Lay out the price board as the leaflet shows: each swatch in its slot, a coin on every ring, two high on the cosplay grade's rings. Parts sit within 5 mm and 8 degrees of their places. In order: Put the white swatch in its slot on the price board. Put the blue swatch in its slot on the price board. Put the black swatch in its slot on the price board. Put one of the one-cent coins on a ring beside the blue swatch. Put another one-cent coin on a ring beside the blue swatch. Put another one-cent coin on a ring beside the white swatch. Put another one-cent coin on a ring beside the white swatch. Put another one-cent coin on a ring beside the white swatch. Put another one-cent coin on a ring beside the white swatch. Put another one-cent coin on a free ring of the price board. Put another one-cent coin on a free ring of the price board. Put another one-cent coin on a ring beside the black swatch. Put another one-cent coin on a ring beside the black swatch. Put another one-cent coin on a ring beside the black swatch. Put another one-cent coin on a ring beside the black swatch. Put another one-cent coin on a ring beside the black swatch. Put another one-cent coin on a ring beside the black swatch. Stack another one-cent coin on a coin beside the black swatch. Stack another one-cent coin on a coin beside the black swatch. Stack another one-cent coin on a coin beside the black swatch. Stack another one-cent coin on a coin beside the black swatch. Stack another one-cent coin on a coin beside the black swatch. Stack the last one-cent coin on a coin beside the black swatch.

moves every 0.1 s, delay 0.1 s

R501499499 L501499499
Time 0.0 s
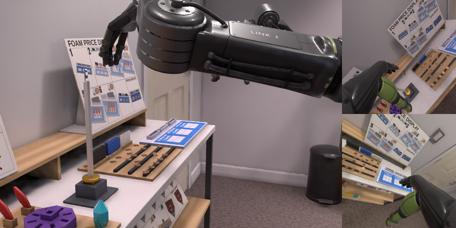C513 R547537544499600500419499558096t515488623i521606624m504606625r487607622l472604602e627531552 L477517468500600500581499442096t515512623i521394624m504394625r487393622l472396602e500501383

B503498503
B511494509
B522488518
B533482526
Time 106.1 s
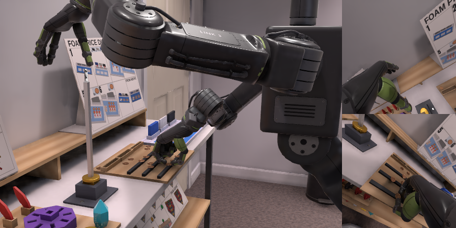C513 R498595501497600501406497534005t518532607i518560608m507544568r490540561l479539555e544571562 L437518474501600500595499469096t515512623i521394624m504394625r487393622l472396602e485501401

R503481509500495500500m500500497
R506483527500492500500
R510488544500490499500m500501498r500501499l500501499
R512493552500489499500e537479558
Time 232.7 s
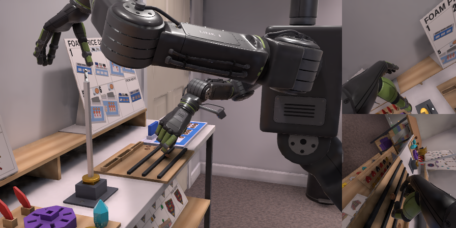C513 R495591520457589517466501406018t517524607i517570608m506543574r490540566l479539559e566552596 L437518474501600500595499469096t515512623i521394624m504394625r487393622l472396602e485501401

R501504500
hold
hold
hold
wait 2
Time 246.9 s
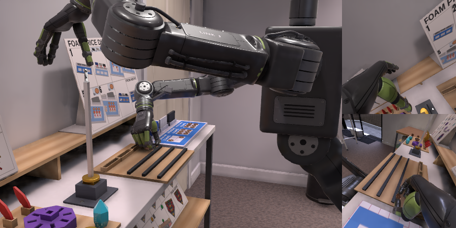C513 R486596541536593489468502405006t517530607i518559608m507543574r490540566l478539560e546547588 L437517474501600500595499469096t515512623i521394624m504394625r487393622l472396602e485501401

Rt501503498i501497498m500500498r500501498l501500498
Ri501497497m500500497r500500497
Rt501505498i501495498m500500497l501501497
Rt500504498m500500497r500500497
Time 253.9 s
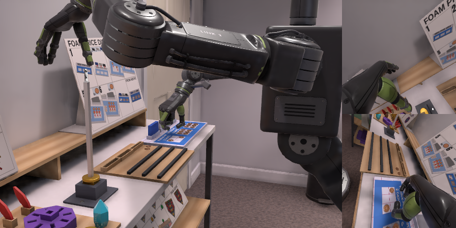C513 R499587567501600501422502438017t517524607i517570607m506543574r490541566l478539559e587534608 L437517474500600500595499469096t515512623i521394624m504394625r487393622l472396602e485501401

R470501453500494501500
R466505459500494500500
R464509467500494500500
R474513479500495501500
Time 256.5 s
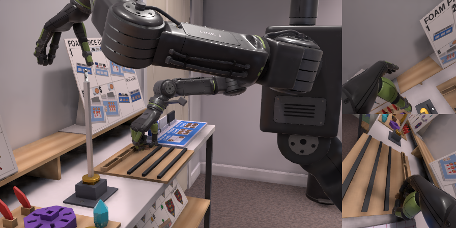C513 R478597541500600502431501427009t517529606i518564607m506543574r490541566l478539559e559547596 L437517474501600500595499469096t515512623i521394624m504394625r487393622l472396602e485501401

Rt500502500i500496500
Rt500503500i500496501
Rt500503500i500496501
Ri500498501
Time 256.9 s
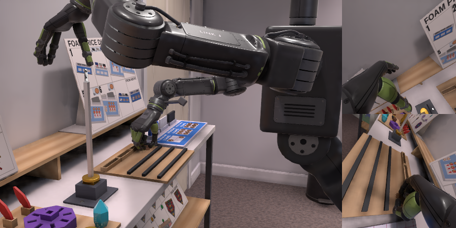C513 R478597541500600502431501427005t517531607i518561608m506543574r490541566l478539559e559547596 L437517474501600500595499469096t515512623i521394624m504394625r487393622l472396602e485501401

R501500501t500501499i500498499m500500499
Rt501503498i501497498m500500497r500500497l501500498
hold
R501500500t501504498i501495498m500500497r500500497l501500497
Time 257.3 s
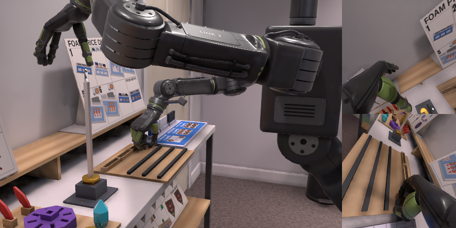C513 R478597541500600502431501427005t518532607i518561608m506543572r490541564l479539558e559547596 L437518474501600500595499469096t515512623i521394624m504394625r487393622l472396602e485501401

Rt500504498m500500497r500500497
R501499500m500500497l500500498
R501496500m500500497r500500497l500500498
R501492500
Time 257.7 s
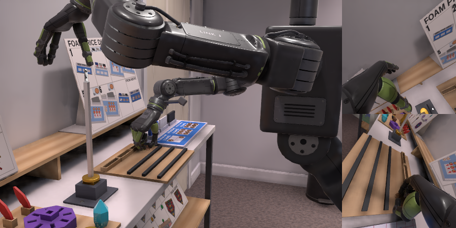C513 R478597541500600502431501427005t518532607i518561608m506543569r490540561l479539555e559547596 L437517474501600500595499469096t515512623i521394624m504394625r487393622l472396602e485501401

R501486499m500500497r500501497l500501498
R501484499t500503498i501496498m500501498
R500489500t500502499l500501499
Ri500497499m500501501r500501501l500500501
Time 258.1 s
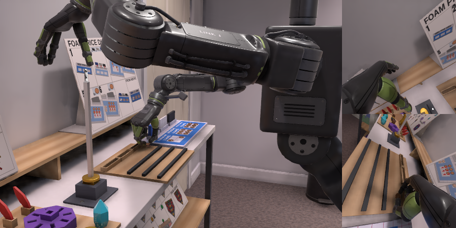C513 R479592541500600502431501428005t518532607i518561608m506544566r490541558l478540553e559546596 L437517474501600500595499469096t515512623i521394624m504394625r487393622l472396602e485501401

hold
R501499499m500500502r500500502
hold
hold
hold
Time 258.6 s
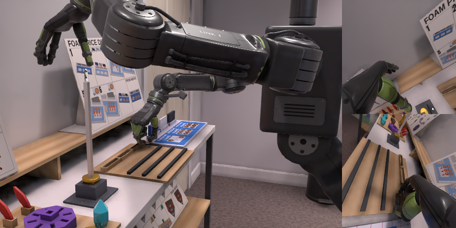C513 R478592541500600502431501427005t518532607i518561608m506544567r490541560l478540554e559545596 L437517474501600500595499469096t515512623i521394624m504394625r487393622l472396602e485501401

R504493502
R509488506500501500500e507491507
R519488518500504500500
R529493529500506500500
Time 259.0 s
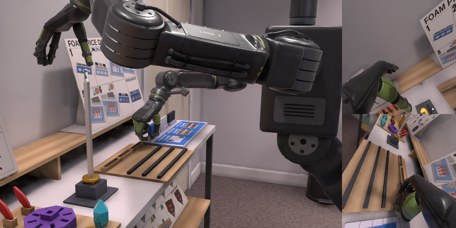C513 R481589543500600502430501428005t518532607i518561608m506544567r490541560l478540554e560544598 L437517474501600500595499469096t515512623i521394624m504394625r487393622l472396602e485501401

R531496538499506500500
R528498542499506500500
R524499544500506500500
R522499543500506499500
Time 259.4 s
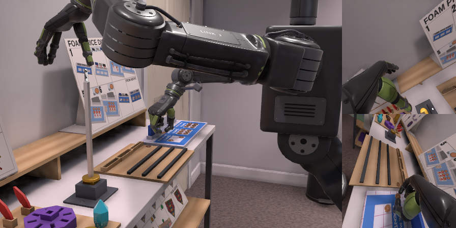C513 R493587561499600501424500435005t518532607i518561608m506544567r490541560l478540554e577538606 L437517474500600500595499469096t515512623i521394624m504394625r487393622l472396602e485501401

R521498544500506499500
R521499545500506500500
R521499545500507500500
R521499545500507499500
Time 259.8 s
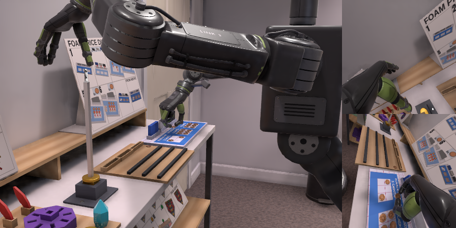C513 R502587580500600501418500443005t518532607i518561608m506544567r490541560l478540554e592532609 L437517474501600500595499469096t515512623i521394624m504394625r487393622l472396602e485501401

R520498545501506499500
R520499544501506500500
R520502543500506500500
R519506541500506500500
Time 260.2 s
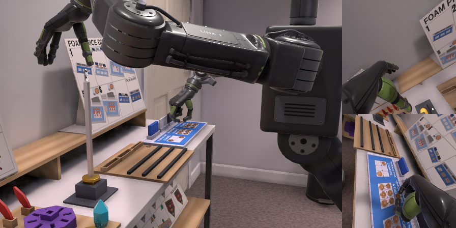C513 R510587600501600501413501451005t518532607i518561608m506544567r490541560l478540554e602525609 L437517474501600500595499469096t515512623i521394624m504394625r487393622l472396602e485501401

R513511528500505500500
R507514513
R503513504501501500500
R501509500501501500500
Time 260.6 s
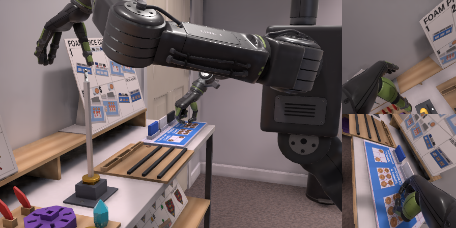C513 R515593611501600501410501456005t518532607i518561608m506544567r490541560l478540554e605524609 L437517474500600500595499469096t515512623i521394624m504394625r487393622l472396602e485501401

hold
R501500499
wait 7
R500498498
hold
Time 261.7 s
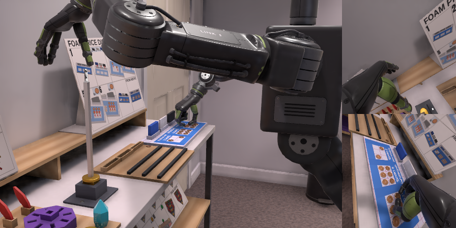C513 R515595611501600501410501456005t518532607i518561608m506544567r490541560l478540554e605524609 L437517474501600500595499469096t515512623i521394624m504394625r487393622l472396602e485501401

R500498498
hold
hold
R501500499t499501499
R501501499499500500500t500501500i500499500
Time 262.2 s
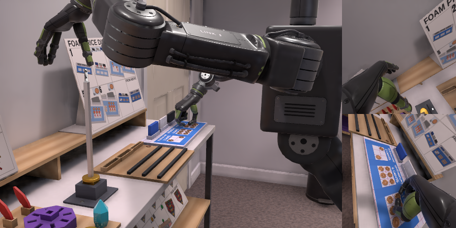C513 R515595611501600501410501456005t518532607i518561608m506544567r490541560l478540554e605524609 L437517474501600500595499469096t515512623i521394624m504394625r487393622l472396602e485501401

Rt500499500i500501500
Rt500496500i499503500
R501495499t500494500i499506500
R501490498501502500500t500493500i499508500m500500502r500500502l500500502
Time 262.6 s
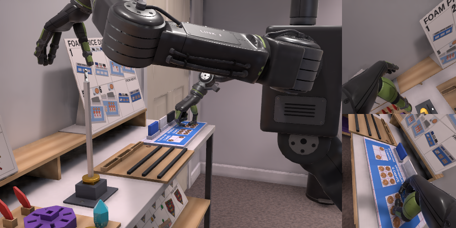C513 R515595611501600500410501456009t518530607i518562608m506544568r490541560l478540554e605525609 L437517474501600500595499469096t515512623i521394624m504394625r487393622l472396602e485501401

R499484496501505500500m500499505l501499504
R497480492500507500500r500500503
R495482485500512500500t499500500m500500504
R493488478500516500500r500500502l500500502
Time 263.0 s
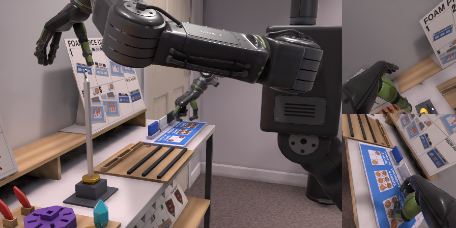C513 R514589609501600501407501464017t518524607i517569608m506543572r490541563l479539558e606522609 L437517474501600500595499469096t515512623i521394624m504394625r487393622l472396602e485501401

R491494474500517500500r500500502
R490497473500518500500m500500501
R490499472499518500500r500499501
R490499473500518500500r500499501
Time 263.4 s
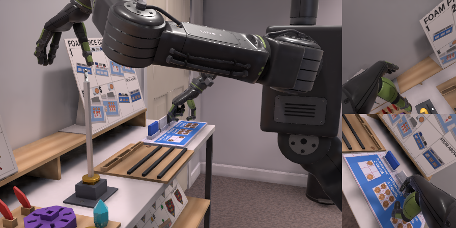C513 R510587598501600501401501490017t517524607i517570608m506544574r490541565l479539559e607521609 L437517474501600500595499469096t515512623i521394624m504394625r487393622l472396602e485501401

R490499473500518500500
R490499473500518501500e482512501
R490499473500518500500
R490499473500518500500
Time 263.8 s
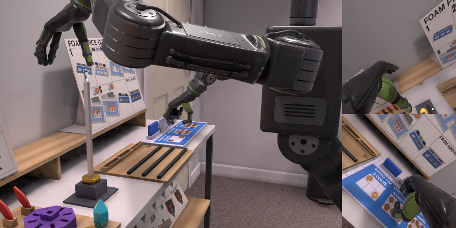C513 R506587587501600500401501516017t517524607i517570608m506543574r490540566l479539559e602526609 L437518474501600500595499469096t515512623i521394624m504394625r487393622l472396602e485501401

R490499473500518500500
R490499474501518500500
R490499474501518500500
R490500473500518500500
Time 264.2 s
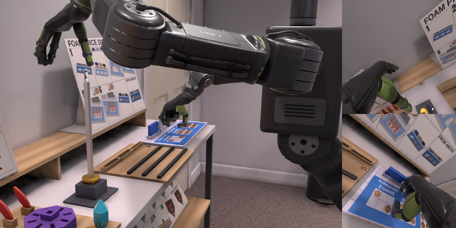C513 R501587575500600500409500542017t517524607i517570608m506543574r490540566l479539559e590535608 L437517474501600500595499469096t515512623i521394624m504394625r487393622l472396602e485501401

R489500473500518500500
R489499474500518500500
R489499474501518500500
R489500474501518500500
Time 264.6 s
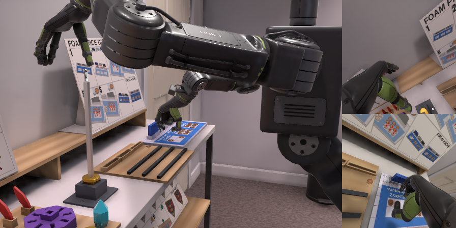C513 R496587564500600499424500565017t517524607i517570608m506543574r490540566l479539559e573546602 L437517474501600500595499469096t515512623i521394624m504394625r487393622l472396602e485501401

R488500475500518500500
R487500475500517500500e460511473
R485500476500517499500e458496477
R483500479500518499500e456477483
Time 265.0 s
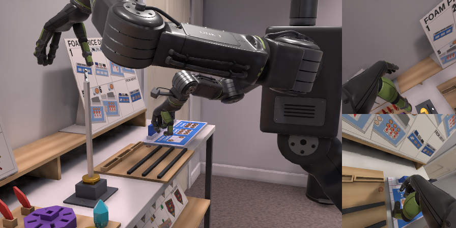C513 R491587553499600500444500583017t517524607i517570608m506543574r490540566l479539559e556554591 L437517474501600500595499469096t515512623i521394624m504394625r487393622l472396602e485501401

R480503486501518500500e461474485
R479507494501517500500e470483484
R485513498500513500500e481491487
R492515499500508501500e489494492
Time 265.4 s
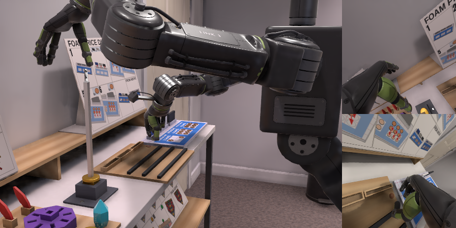C513 R482590548500600501468499595017t517524607i517570608m506543574r490540566l479539559e540545583 L437518474501600500595499469096t515512623i521394624m504394625r487393622l472396602e485501401

R497513500500504501500e495496497
R500508500499502500500e497497499
R501504500
hold
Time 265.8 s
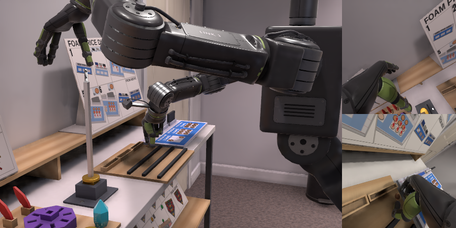C513 R480595547499600500473500596017t517524607i517570608m506543574r490540566l479539559e537543581 L437518474501600500595499469096t515512623i521394624m504394625r487393622l472396602e485501401

hold
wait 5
R501499501
R501499502
hold
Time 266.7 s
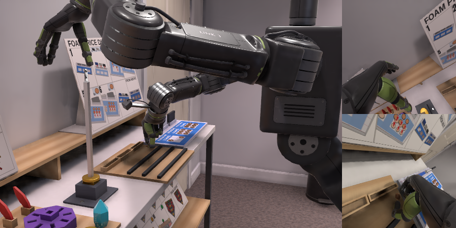C513 R480596548500600500473500596017t517524607i517570608m506543574r490540566l479539559e537543581 L437518474501600500595499469096t515512623i521394624m504394625r487393622l472396602e485501401

hold
hold
R501502500t501505500i501494500
R502505500e498496500
Ri501494500e498496500
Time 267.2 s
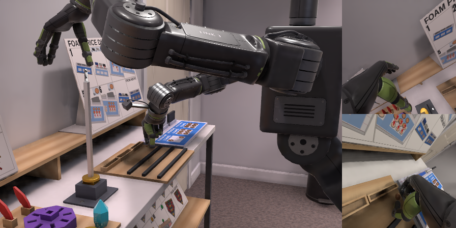C513 R480596548500600500473500596014t517526607i517567608m506543574r490540566l479539559e537544581 L437518474501600500595499469096t515512623i521394624m504394625r487393622l472396602e485501401

Ri500494500
Rt500501500
Rt500502500i501494500
Rt500503500i501495500
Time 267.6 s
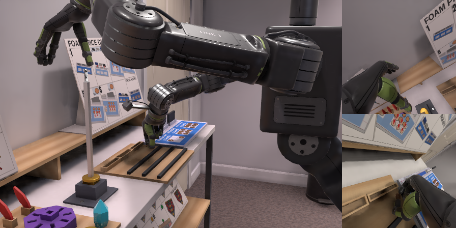C513 R480597548499600500473499596007t518530607i518561608m506543574r490540566l479539559e537542581 L437517474501600500595499469096t515512623i521394624m504394625r487393622l472396602e485501401

R501501500t500504500i501495500
Rt500500499i500499499
R501501499t500503498i500497498m500500498r500500498l500500499e498495500
Rt500503497i500496497m500500497r500500497l501500497
Rt501504498m500500497
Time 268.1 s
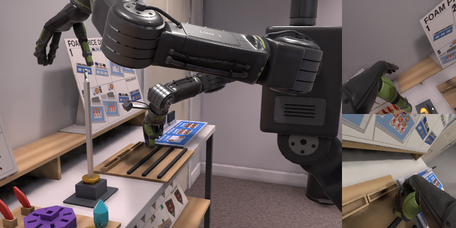C513 R480597548499600500473500596006t517530607i518559608m506543574r490540566l479539559e537541581 L437517474501600500595499469096t515512623i521394624m504394625r487393622l472396602e485501401

Ri501495498m500500497r500500497
Rt500503498m500500497r500500497l500500498
Rm500500497l500500498
R501500500m500500497r500500497l500500498
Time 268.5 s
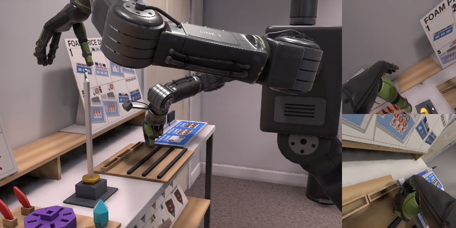C513 R480597548499600500473500596005t518531607i518560608m506544570r490540562l479539556e536541581 L437518474501600500595499469096t515512623i521394624m504394625r487393622l472396602e485501401

R501496500m500500497l500501498
R501492500e497492501
R501487500i501495498m500501498r499501499l500501499e495483503
R501485500t499501499i500496499m500501500e495481503
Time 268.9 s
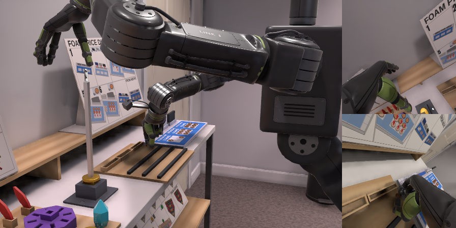C513 R480595548500600500473500596005t518532607i518560608m506544566r490540559l479540554e536540582 L437518474501600500595499469096t515512623i521394624m504394625r487393622l472396602e485501401

R501489500m500500501r500501500e496487501
Ri501496498m500500502r500501501l500500501
hold
hold
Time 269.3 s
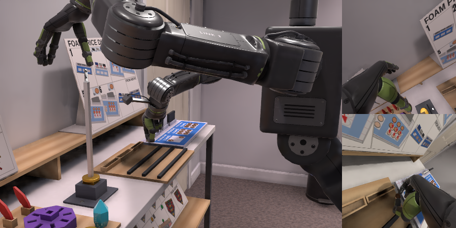C513 R480592548499600500473500596005t518531607i518560609m506544566r490541559l478541553e534534582 L437518474501600500595499469096t515512623i521394624m504394625r487393622l472396602e485501401

hold
R505493500500498500500e500493502
R510488500500495500500e503487507
R517489501500490500500
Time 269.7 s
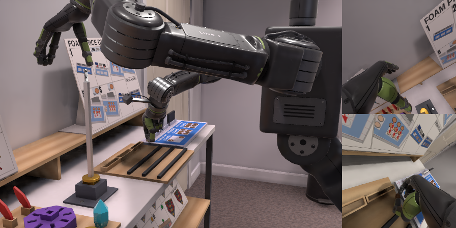C513 R481591548500600500472500596006t518531607i518560609m506544567r490542560l478541554e535533583 L437517474501600500595499469096t515512623i521394624m504394625r487393622l472396602e485501401

R524493503500485500500
R526496510500482500500
R524498516500482500500
R521499520500482499500
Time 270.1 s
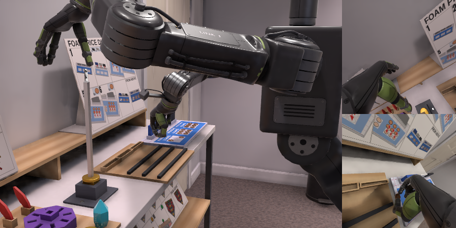C513 R490587550499600500453499588006t518531607i518560609m506544567r490542560l478541554e542529591 L437517474501600500595499469096t515512623i521394624m504394625r487393622l472396602e485501401

R518498522499482499500
R517499523499482500500
R516499524500482500500
R515498524500482500500e545489517
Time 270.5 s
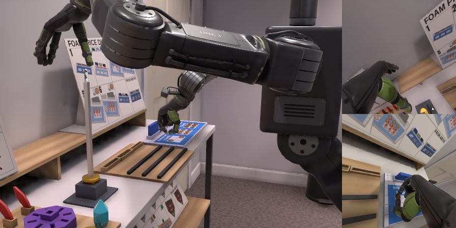C513 R497587559500600500431500572006t518531607i518560609m506544567r490542560l478541554e559526603 L437517474501600500595499469096t515512623i521394624m504394625r487393622l472396602e485501401

R514498524499482500500e548488515
R513499525499482500500i501496498r500500501e548491511
R513499525500482500500t500502498i501495497e545491507
R513499525500481500500m500500499r500500499
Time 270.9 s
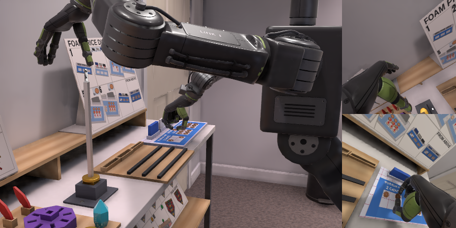C513 R503587570501600500414501551006t518531607i519560609m506544567r490542560l478541554e579521609 L437517474501600500595499469096t515512623i521394624m504394625r487393622l472396602e485501401

R513498525500481501500t500503498i500494497l501500499
R513499525500482500500m500500498r500501498
R513498524500482500500r500501498l500501498
R512498525500482500500
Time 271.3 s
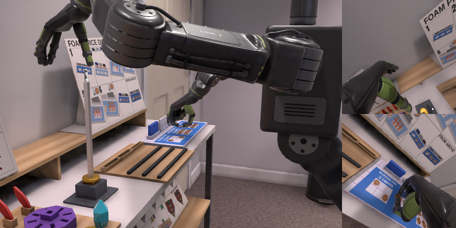C513 R509587581501600500403501525006t518531607i518560608m506544566r490542559l479541553e597518610 L437517474501600500595499469096t515512623i521394624m504394625r487393622l472396602e485501401

R512499525500482501500
R512499525500482501500
R513498526500481500500
R512498525500481500500
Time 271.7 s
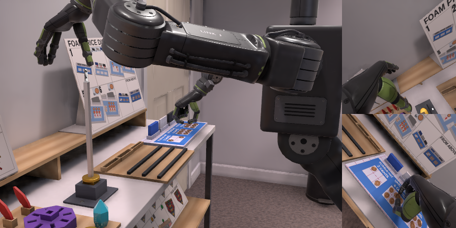C513 R514587593501600500400501499006t518531607i518560608m506544565r490542557l478542552e608517609 L437517474501600500595499469096t515512623i521394624m504394625r487393622l472396602e485501401

R512499524500481500500
R513502524500482500500
R512506522500482500500
R508511515500486500500
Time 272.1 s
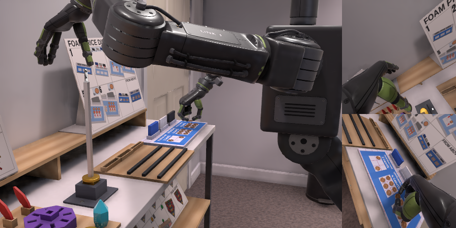C513 R519588604501600500404501471006t518531607i518560608m506544565r490542557l478542552e612516608 L437517474501600500595499469096t515512623i521394624m504394625r487393622l472396602e485501401

R504514508501491500500
R503512504501495500500t500502498i501495497
R502508501t500501499i501496498m500500501r500500501l501499501
R501503499r500499502l501499502
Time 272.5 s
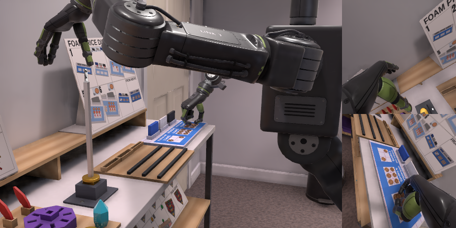C513 R521593609501600501410501457006t518531607i518560608m506544565r490542557l478542552e609517609 L437517474501600500595499469096t515512623i521394624m504394625r487393622l472396602e485501401

Rt499501499m500500502
hold
hold
hold
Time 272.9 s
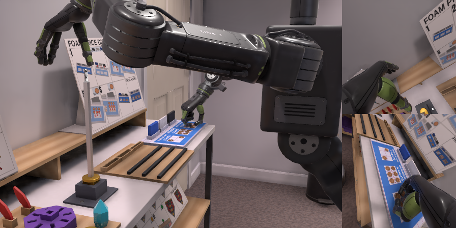C513 R521594609501600501410501457006t518531607i518560608m506544567r490541559l479541554e609517609 L437517474501600500595499469096t515512623i521394624m504394625r487393622l472396602e485501401

hold
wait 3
R500499498
hold
R500498498
